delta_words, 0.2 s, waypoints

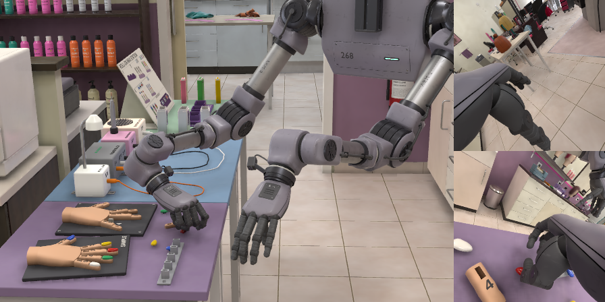R -106 727 1626, 23 97 -10, 76 -24 -60, 9, tips 15 30 108, 22 64 110, 5 44 74, -11 40 66, -27 38 59. L 38 600 1258, -11 99 -9, 48 14 87, 96, tips 15 12 123, 26 -105 124, 5 -106 125, -16 -106 122, -40 -102 103. Base. Camera 739, -1 30 95, 100 2 0

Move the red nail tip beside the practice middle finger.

R up 3 near 1 tipaway 0 open 2t500498501i500501500m500500500r500500500l500499500 L right 0i500500500m500500500 B500500500
